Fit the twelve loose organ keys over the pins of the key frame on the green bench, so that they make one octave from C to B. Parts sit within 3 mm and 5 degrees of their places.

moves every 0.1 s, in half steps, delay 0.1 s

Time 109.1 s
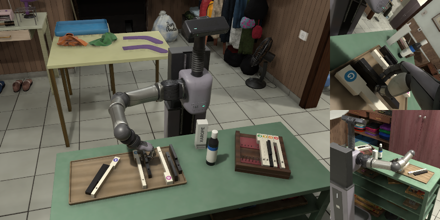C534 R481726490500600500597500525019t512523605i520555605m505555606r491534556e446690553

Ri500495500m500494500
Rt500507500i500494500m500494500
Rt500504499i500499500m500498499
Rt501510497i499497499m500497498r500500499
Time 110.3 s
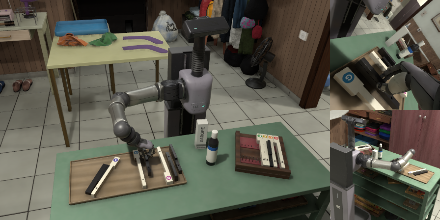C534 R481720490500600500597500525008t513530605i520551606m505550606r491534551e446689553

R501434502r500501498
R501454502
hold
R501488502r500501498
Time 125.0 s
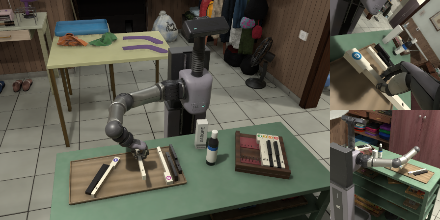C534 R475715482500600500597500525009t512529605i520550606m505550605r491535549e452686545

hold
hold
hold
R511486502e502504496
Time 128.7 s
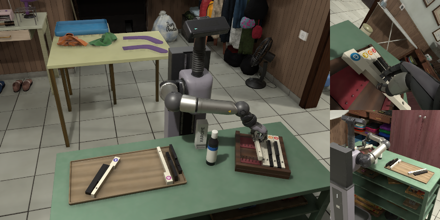C534 R610715512503600503599498484009t512529605i520550606m505550605r491537546e512669521

hold
R497500502
hold
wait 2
R501498502
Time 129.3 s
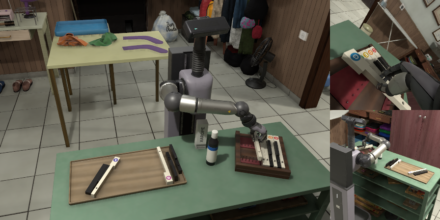C534 R610715512503600503599498484009t512529605i520550606m505550605r491537546e512669521

Rt503516494
hold
R501500502500504500500
R503502500500510500500
R503506500500512500500
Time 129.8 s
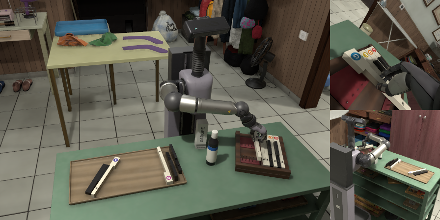C534 R610716512503600503598498482009t512529604i520550606m505550605r491537546e512669521

R503508500
R501510502
R501512502
R500514503
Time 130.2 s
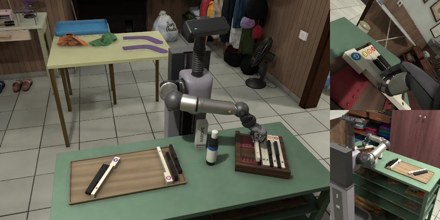C534 R610717512503600503598498478009t512529604i520550606m505550605r491537546e512668521

R501514502
R501514502
R501514502
R501514502500502500500
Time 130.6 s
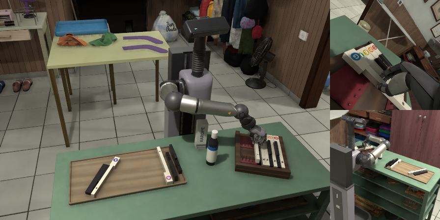C534 R610720511503600503598498478009t512529604i520550606m505550605r491537546e512669521

R501514502500504500500
R503512500
R503512500502504499500
R503510500
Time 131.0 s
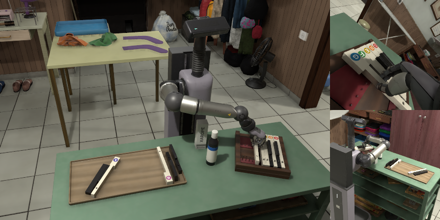C534 R611722511503600503597498477009t512529604i520550606m505550605r491537546e513669521

R501510502504502499500
R501508502
R501506502
hold
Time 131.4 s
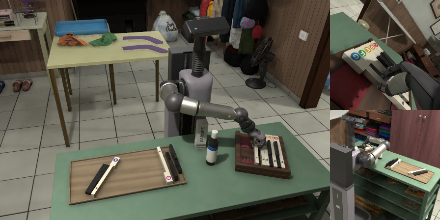C534 R611724511503600505597498476009t512529604i520550606m505550605r491537546e513670520

hold
Ri498491496
hold
Rt502515495i499492497m500494498
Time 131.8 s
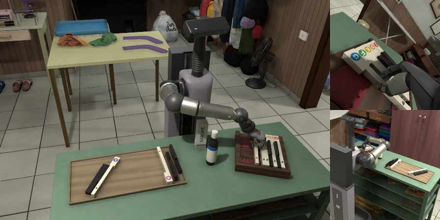C534 R611724511503600505597498476009t512529604i519550605m505550605r491537546e513670520

Rt501507498i500496499m500497499
R500502503t500499500i500501500m500501500
R500490503t500498500i500502500m500502500e499504498
R500474500t500497500i500503500m500503500
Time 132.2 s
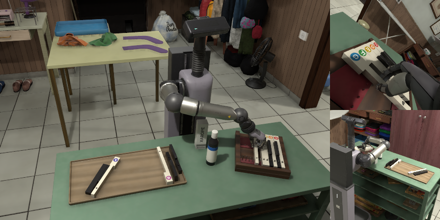C534 R611724511503600505597498476013t512526605i520551605m506552605r491537546e513670520

R495448489500504500500t500497500i500504500m500504500
R486428473500512500500m500502500r500499501
R466424444498536501500t501499500r500498505
R441432412498562501500r500498506e465450520
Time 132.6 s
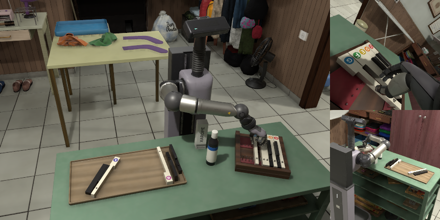C534 R609715507504600505595498469018t512524605i520555605m506555605r491536548e511667522

R420444392498586501500r500498506e458446524
R406452385498600501500r500499504e461446527
R391458389498606501500r500500503e463446531
R380460394498608504500i500499500r500500502e467452530
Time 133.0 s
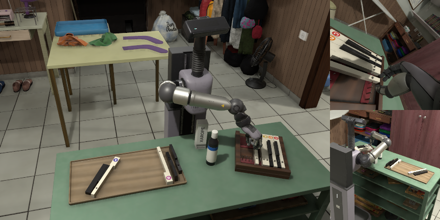C534 R595707489504600502568499427018t513524605i520555605m506555605r491534554e504658526

R368464405498610504500e467458530
R358468416498610504500e469464529
R348474433500610503500e468468527
R341482447500610503500e467472526
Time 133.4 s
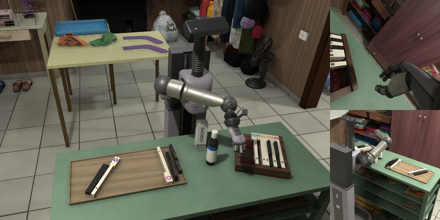C534 R573702475503600500514499401018t513524605i520554605m506555605r491534555e499652530

R336492468500610503500e466478524
R335504483500610503500e463484521
R337516504501610504500e462490519
R338528520502610503500e460496516
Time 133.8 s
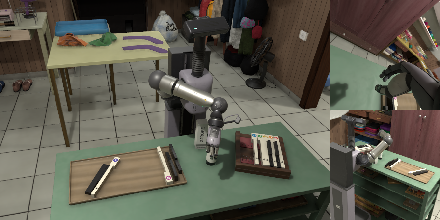C534 R546702470502600498455500411018t513524605i520554605m506555605r491534555e493649534

R347542536502608503500e458502513
R353552549502606503500e456508511
R370562554502596503500e454514508
R389566558504582502500
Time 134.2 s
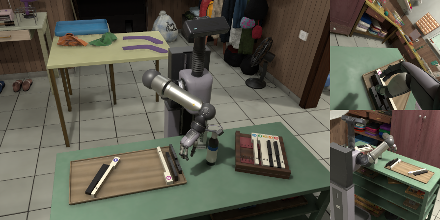C534 R522709476501600499413500451018t513524605i520554605m506555605r491534555e485650536

R419562549504558502500
R447550537503536500500
R472534522
hold
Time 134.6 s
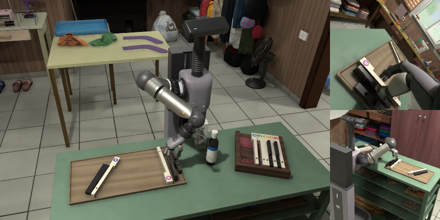C534 R511718482500600500403500475018t513524605i520554605m506555605r491534555e480652536

hold
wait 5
R504498502
hold
hold
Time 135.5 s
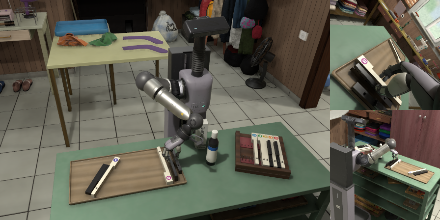C534 R510719483500600500403500476018t513524605i520554605m506555605r491534555e480652536

hold
R501510502
R500520503
R500530503
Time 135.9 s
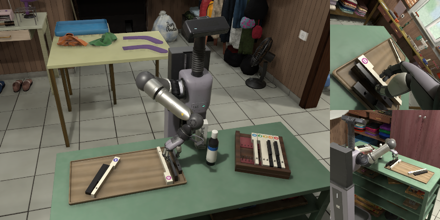C534 R510720483500600500403500476018t513524605i520554605m506555605r491534555e480653536

R501534502
R501530502
R501522502
hold
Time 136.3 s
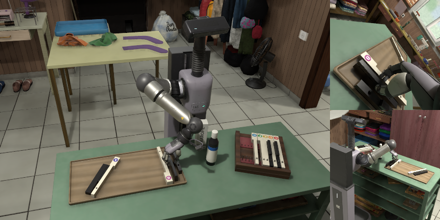C534 R510726483500600500403500476018t513524605i520554605m506555605r491534555e480654535

hold
R501500502
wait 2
Rt500506500i500495500m500495500
hold
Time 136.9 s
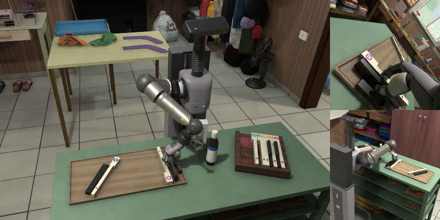C534 R510726483500600500403500476016t513525605i520554605m506554605r491534555e480654535

Ri500495500m500494500
Rt500501500i500496500m500494500
Rt500505498i500497499m500498499
Rt501512496i499495498m499496497r500500498
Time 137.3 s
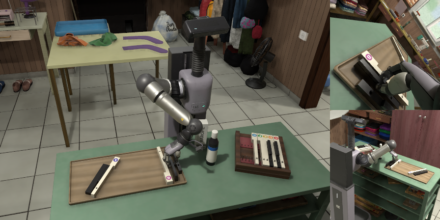C534 R510726483500600500403500476010t513527605i520549606m506549606r491534555e480654535

Rt502519493i499494497m499495496
Rm499493496r500500497
R501492502t502516494i498492497e496504501
R501482502r500500498e495500503
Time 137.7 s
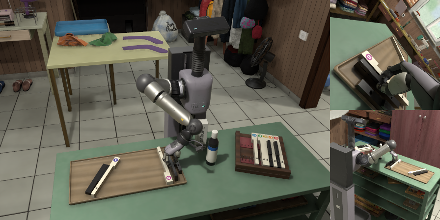C534 R510726483500600500403500476008t513530604i520550605m505550605r491534552e480654535

R501462502t502515495r500500498e494492509
R501440502r500500498e496482515
R502428503e497478519
R502428503r500501498e498480518
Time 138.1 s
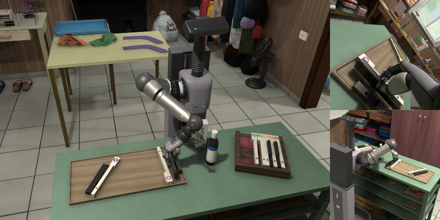C534 R510719483500600500403500476008t513529604i519550605m505550605r491534550e479652537

R502444503
R501464502
Rr500501498
hold
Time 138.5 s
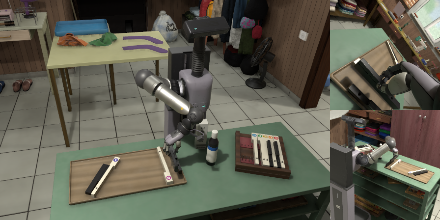C534 R510712483500600500403500476008t513529604i519550605m505550605r491535549e479650539

hold
hold
R511488495498498501500
R522476487498490501500
R548464471498470501500
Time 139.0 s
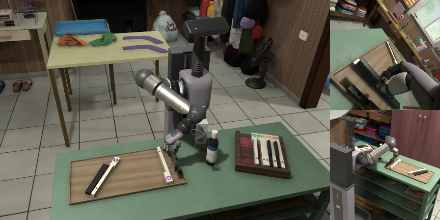C534 R511711482500600500403500475008t513529604i519550605m505550605r491536547e480650538

R575460457497446500500
R601460449497422500500e537494486
R621464450496406498500e534498486
R638470457496394498500e532502483
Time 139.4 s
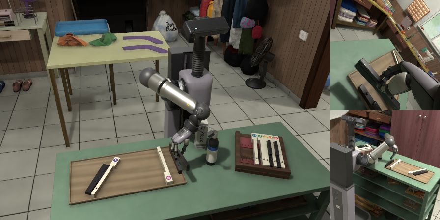C534 R523705475501600499415500447008t513529604i519550605m505550605r491536547e486648537

R651476468494390499500e533506482
R663482482496386498500
R669486494495386496500t501515494m500493497r500501500
R673492511497386495500e536518475
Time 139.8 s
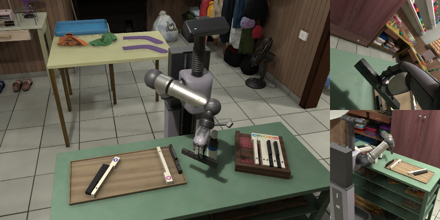C534 R546702470502600499460500408008t513529604i519550605m505550605r491536547e492649534

R675496527497386495500e538526471
R672502544498384494500e539532468
R668508559498384494500e543536467
R660512572501386494500e546544465
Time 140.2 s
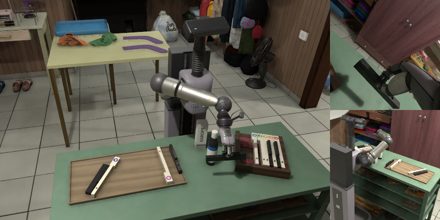C534 R574701474505600500522499403008t512530604i519550605m506550605r491536547e499654529

R652516582501386494500e550554463
R638520589503386493500e554562462
R623524592503390493500e558568464
R606528592504398495500e560570470
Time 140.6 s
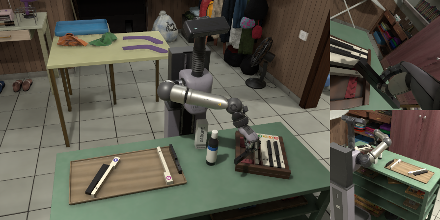C534 R598704487505600505576499435008t512530604i519550605m506550605r491536547e508662523

R589530586504410495500
R565530569502434496500
R543528551500460497500
R522518531502480499500
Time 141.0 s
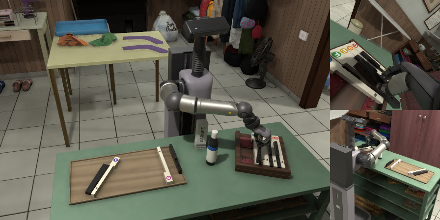C534 R611709500504600509597498476008t512530604i519550605m506550605r491536547e516671521

hold
hold
R501500502
hold
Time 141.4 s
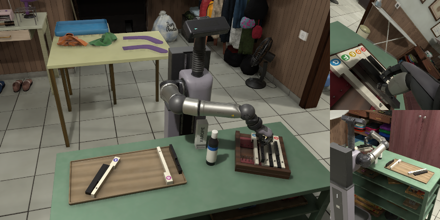C534 R613711503504599510598498481008t512530604i519550605m506550605r491536547e517672520

hold
R500500503499502498500
R498500504
R496502505500504497500
R498504504
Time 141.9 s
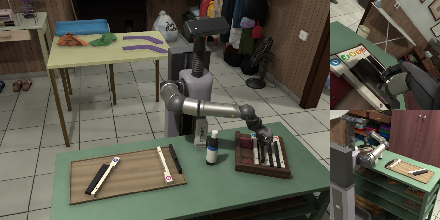C534 R613711503504599510598498481008t512530604i519550605m506550605r491536547e516672520

R500508503499502498500
R500512503
R500514503
R501514502
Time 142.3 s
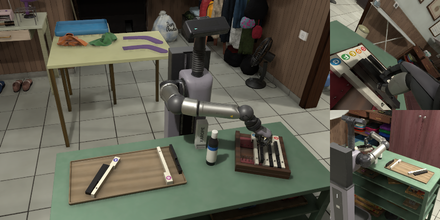C534 R613713503505599509598497480008t512530604i519550605m506550605r491536547e515672520

R501514502
R501514502
R500514503
R500514503
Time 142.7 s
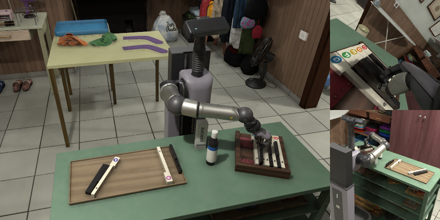C534 R613716503505599509598497480008t512530604i519550605m506550605r491536547e515673520

R500514503
R501514502497500500500
R501514504494500502500
R501514504492500503500
